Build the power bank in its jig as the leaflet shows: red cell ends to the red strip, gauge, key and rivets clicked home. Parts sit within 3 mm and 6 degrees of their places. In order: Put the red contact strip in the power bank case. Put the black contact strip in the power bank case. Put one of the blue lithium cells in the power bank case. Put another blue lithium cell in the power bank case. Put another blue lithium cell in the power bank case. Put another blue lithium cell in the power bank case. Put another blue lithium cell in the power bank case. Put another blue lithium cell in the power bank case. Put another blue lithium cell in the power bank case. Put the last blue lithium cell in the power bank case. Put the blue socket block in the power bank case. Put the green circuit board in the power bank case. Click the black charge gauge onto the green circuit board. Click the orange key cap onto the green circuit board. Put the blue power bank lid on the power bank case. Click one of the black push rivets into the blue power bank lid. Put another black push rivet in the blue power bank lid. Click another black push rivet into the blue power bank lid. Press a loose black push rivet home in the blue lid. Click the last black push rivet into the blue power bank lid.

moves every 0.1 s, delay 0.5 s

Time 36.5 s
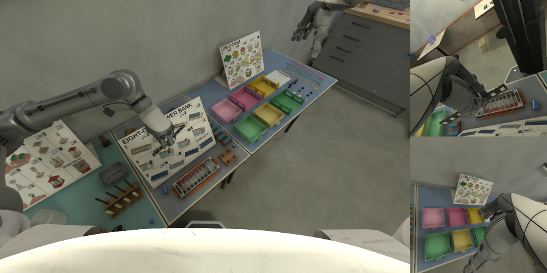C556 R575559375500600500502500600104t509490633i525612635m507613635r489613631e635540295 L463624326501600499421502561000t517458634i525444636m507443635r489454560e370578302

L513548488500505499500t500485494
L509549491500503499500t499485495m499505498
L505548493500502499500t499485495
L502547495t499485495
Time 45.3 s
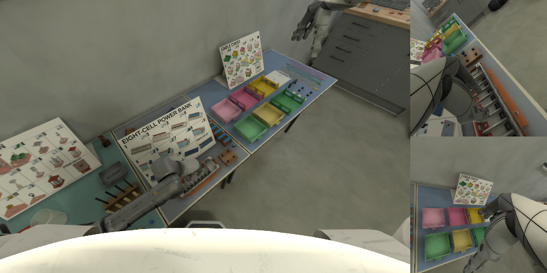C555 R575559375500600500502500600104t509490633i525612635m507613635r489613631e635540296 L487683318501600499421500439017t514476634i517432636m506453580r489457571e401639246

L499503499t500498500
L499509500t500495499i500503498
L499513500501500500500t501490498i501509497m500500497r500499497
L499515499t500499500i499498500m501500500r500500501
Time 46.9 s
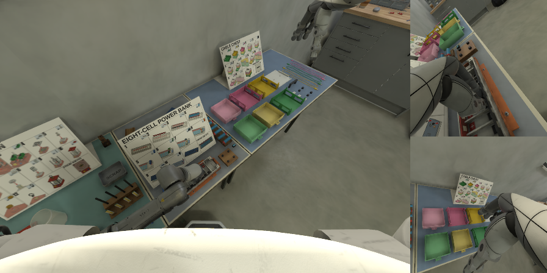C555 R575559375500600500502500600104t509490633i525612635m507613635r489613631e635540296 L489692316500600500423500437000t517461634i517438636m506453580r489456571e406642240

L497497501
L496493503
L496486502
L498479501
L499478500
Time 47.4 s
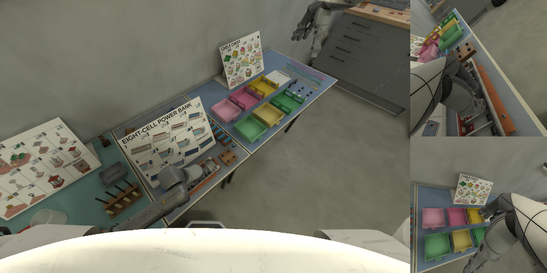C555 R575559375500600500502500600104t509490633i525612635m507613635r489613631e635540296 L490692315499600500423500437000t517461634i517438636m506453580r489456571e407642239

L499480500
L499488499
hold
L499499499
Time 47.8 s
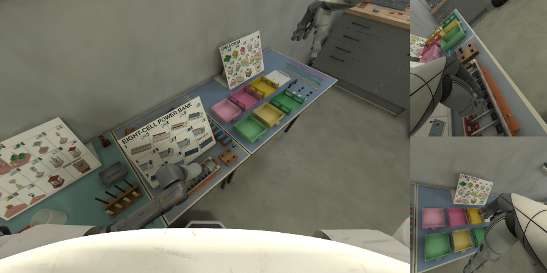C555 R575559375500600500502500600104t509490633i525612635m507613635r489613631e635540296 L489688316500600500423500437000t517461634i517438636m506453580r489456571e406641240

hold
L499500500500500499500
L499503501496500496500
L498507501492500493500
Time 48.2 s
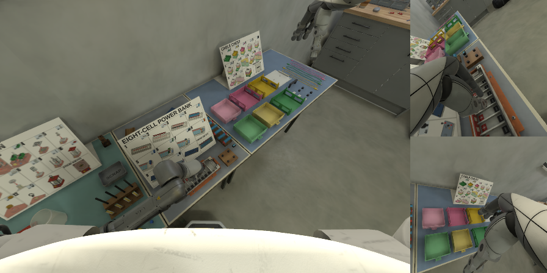C555 R575559375500600500502500600104t509490633i525612635m507613635r489613631e635540296 L489681316500600500423500437000t517461634i517438636m506453580r489456571e405641242

L496510502489500490500
L496512503488500489500
L496513502488500490500
L496514502490500491500
L498514501
L500513499498499498500
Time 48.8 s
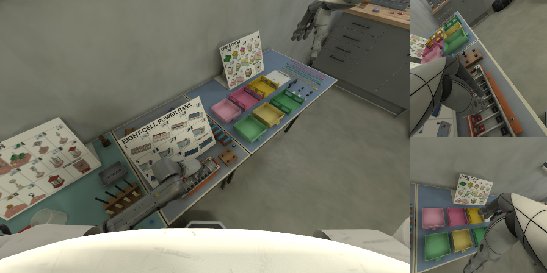C555 R575559375500600500502500600104t509490633i525612635m507613635r489613631e635540296 L489683316505600494423500437000t517461634i517438636m506453580r489456571e403640244

L502508496
L503503495
L503500494
L503500494
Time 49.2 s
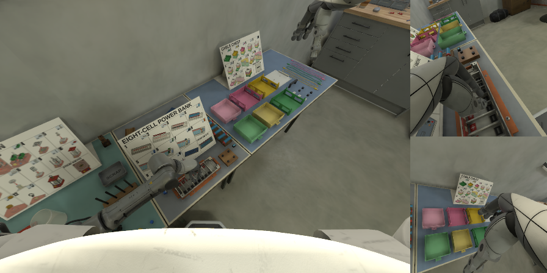C555 R575559375500600500502500600104t509490633i525612635m507613635r489613631e635540296 L488689317519596478422500437000t517461634i517438636m506453580r489456571e399638249

hold
hold
hold
L498498502t500500501
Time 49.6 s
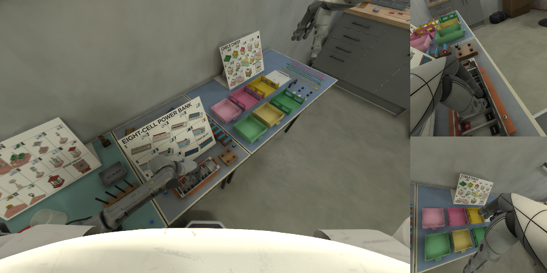C555 R575559375500600500502500600104t509490633i525612635m507613635r489613631e635540296 L489693316521595476423500436000t517461634i517438636m506453580r489456571e400638249

L495495504501500500500
L494486505503500502500
L495479504505500504500
L497478502508500507500
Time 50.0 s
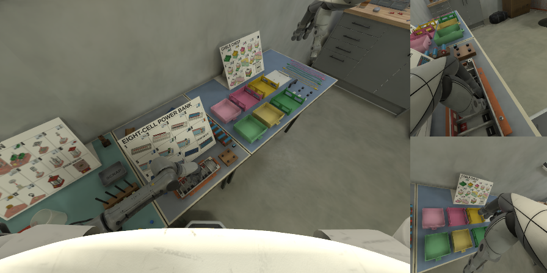C555 R575559375500600500502500600104t509490633i525612635m507613635r489613631e635540296 L490693315521595476423501436000t517461634i517438636m506453580r489456571e400639248

L499482499510500508500
L500488499507500506500
hold
hold
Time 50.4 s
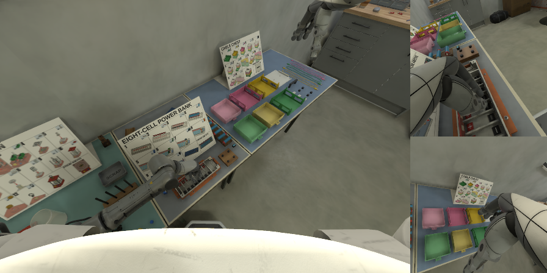C555 R575559375500600500502500600104t509490633i525612635m507613635r489613631e635540296 L488689317519596479423501436000t517461635i517438636m506453580r489456571e399638248

hold
L499496499
L499491499
L499490499
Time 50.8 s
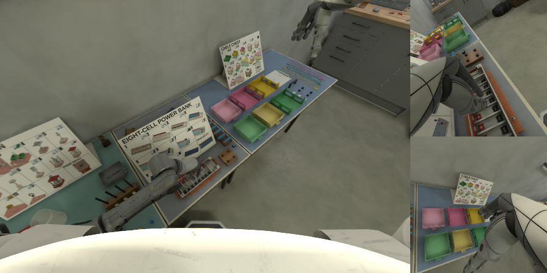C555 R575559375500600500502500600104t509490633i525612635m507613635r489613631e635540296 L487683318510599489423501436000t517461635i517438636m506453580r489456571e400639247

L500491499
hold
L499498499
L499499499
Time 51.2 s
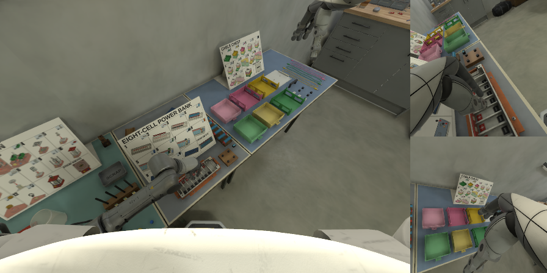C555 R575559375500600500502500600104t509490633i525612635m507613635r489613631e635540296 L487682318510599489423500436000t517461635i517438636m506453580r489456571e400639247

hold
hold
B501496502
B504490506
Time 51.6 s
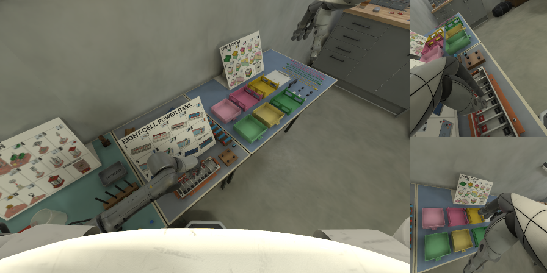C555 R575559375500600500502500600104t509490633i525612635m507613635r489613631e635540296 L487679318510599489423501436000t517461635i517438636m506453580r489456571e400639248

B507483511
B509476516
B511468520
B514462523
B517457527
B519451531
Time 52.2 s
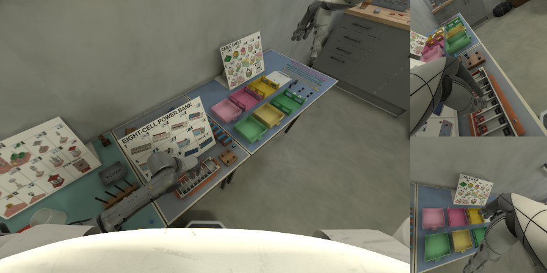C555 R575559375500600500502500600104t509490633i525612635m507613635r489613631e636540296 L488679318510599489423501436000t517461635i517438636m506453580r489456571e401639248

B521446534
B522442536
B523440538
B525437541
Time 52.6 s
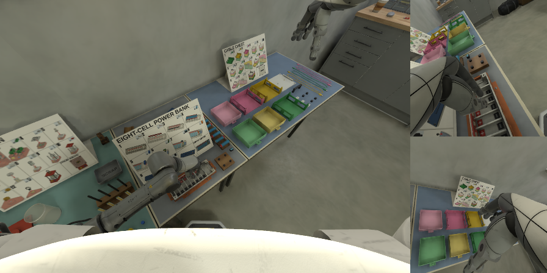C555 R575559375500600500502500600104t509490633i525612635m507613635r489613631e636540296 L488679318510599489423501436000t517461635i517438636m506453580r489456571e401639248

B526435542
B527433542
B527433542
B526434542
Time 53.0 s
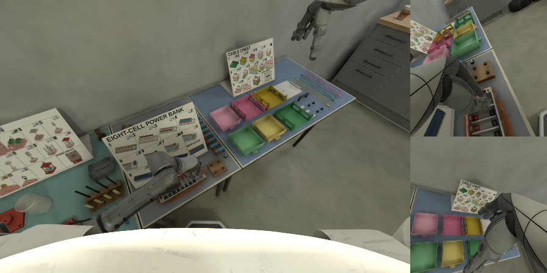C555 R575559375500600500502500600104t509490633i525612635m507613635r489613631e635540296 L488679318510599489423501436000t517461635i517438636m506453580r489456571e400639248

B525436541
B524438539
B523440538
B522444536
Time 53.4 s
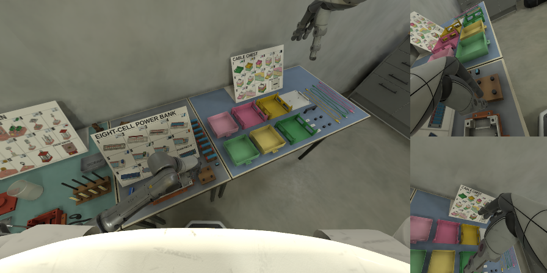C555 R575559375500600500502500600104t509490633i525612635m507613635r489613631e635540296 L488679318510599489423501436000t517461635i517438636m506453580r489456571e400639248

B521448533
B518453529
B515459526
B513465522
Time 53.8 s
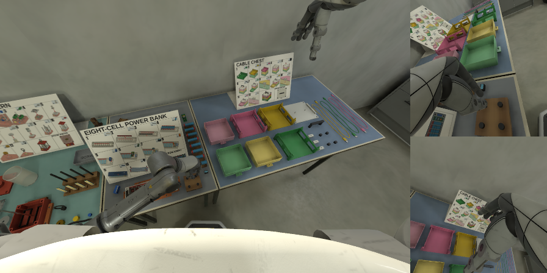C555 R575559375500600500502500600104t509490633i525612635m507613635r489613631e635540296 L487679318510599489423500436000t517461635i517438636m506453580r489456571e400638248

B511471518
B508478514
B505486509
B503493504
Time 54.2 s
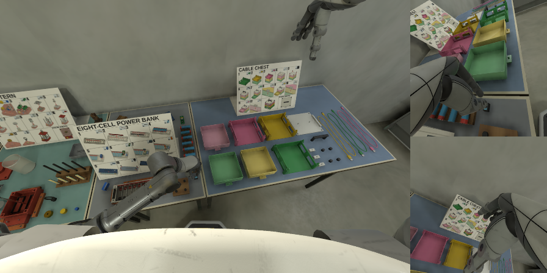C556 R575559375500600500502500600104t509490633i525612635m507613635r489613631e634540296 L487679318509599489423500436000t517461635i517438636m506453580r489456571e399638247

hold
hold
hold
hold
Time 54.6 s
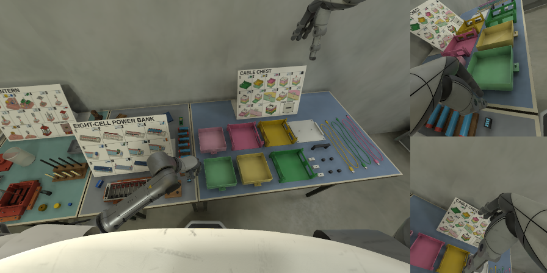C555 R574559375500600500502500600104t509490633i525612635m507613635r489613631e634539296 L487679318509599489423500436000t517461635i517438636m506453580r489456571e399638247

L500499500500499500500t500499500i500501500
L496500501501494501500t500502499i500498499
L492500503502487501500t499506499i499494499
L488499506502478502500t499509500i499491500
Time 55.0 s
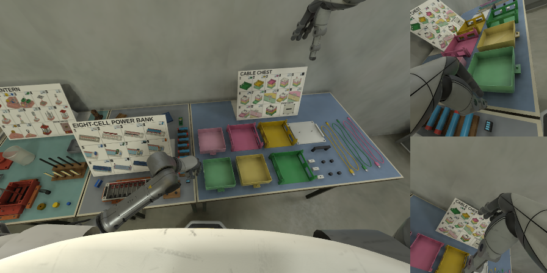C555 R575559375500600500502500600104t509490633i525612635m507613635r489613631e635539296 L487679318510599489423501436000t517461635i517438636m506453580r489456571e400638248

L484500508502470504500t499507500
L482501510503465506500
L481502511503463506500
L482504510502464506500e536506487
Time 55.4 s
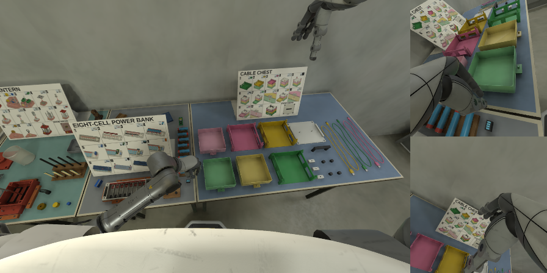C555 R575559375500600500502500600104t509490633i525612635m507613635r489613631e635540296 L487679318510599490424500435000t517460635i517438636m506453580r489456571e401639246

L484506509501468506500e514503506
L487507508501476505500e503502514
L491508505500484503500e499501513
L495505502500492502500e498500509
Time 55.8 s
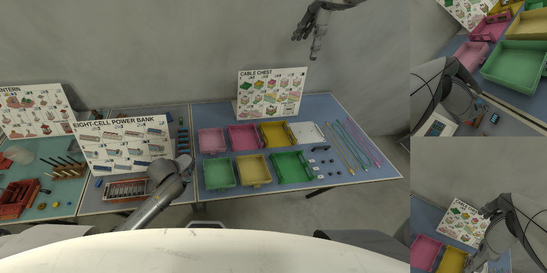C555 R575559375500600500502500600104t509490633i525612635m507613635r489613631e635540296 L481679323508600496458500409012t515469634i517430635m506453580r489456571e415644233

hold
hold
hold
L503507501500501500500
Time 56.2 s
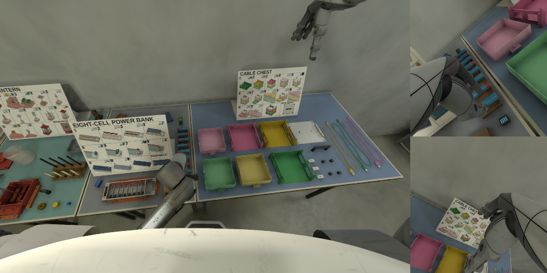C555 R575559375500600500502500600104t509490633i525612635m507613635r489613631e635540296 L473681327502600500503500400012t515469634i517430636m506453580r489456571e423646231

L507514502501502500500
R498499499 L505516501
L501515499
L499513499
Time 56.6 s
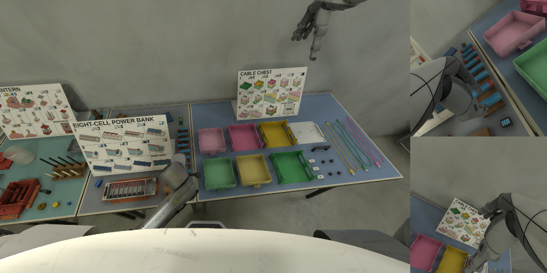C555 R575559375500600500502500600104t509490633i525612635m507613635r489613631e635540296 L473683328500600500510500401012t515469634i517430636m506453580r489456571e423646233

L499510499
L499505499
L499504498i499498500
hold
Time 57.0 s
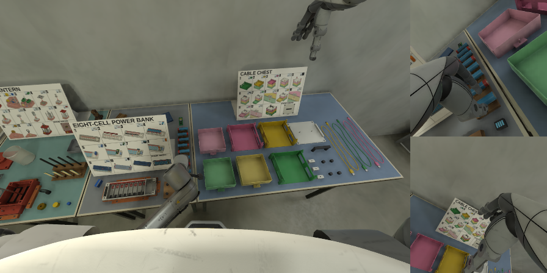C555 R575559375500600500502500600104t509490633i525612635m507613635r489613631e635540296 L475688329500600500508500400012t515469634i517430636m506453580r489456571e424646233

hold
Li500497501
hold
Lt501498500i500499501
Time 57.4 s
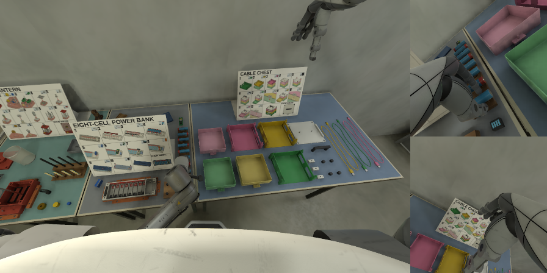C555 R575559375500600500502500600104t509490633i525612635m507613635r489613631e635540296 L475691329500600501508501400012t515469634i517431635m506453580r489456571e424646233

L499500498t501495500i500502501
L499499498i500503500
Lt500496500i500505500
Lt500501500i500506500
